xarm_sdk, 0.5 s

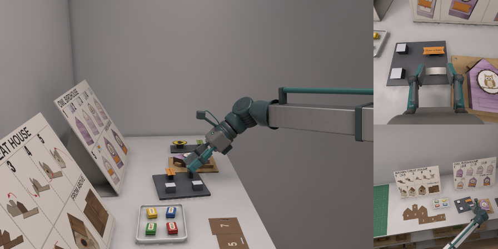R 779 724 47, -10 75 -66, 99 14 0, 49. Camera -326 796 442, 97 -5 -24, -6 -100 0
arm.set_servo_cartesian([778.8, 724.3, 47.2, 179.8, -49.0, 98.0])
arm.set_gripper_position(433)

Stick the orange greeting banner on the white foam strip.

arm.set_servo_cartesian([842.9, 697.0, 90.3, 180.3, -49.0, 94.2])
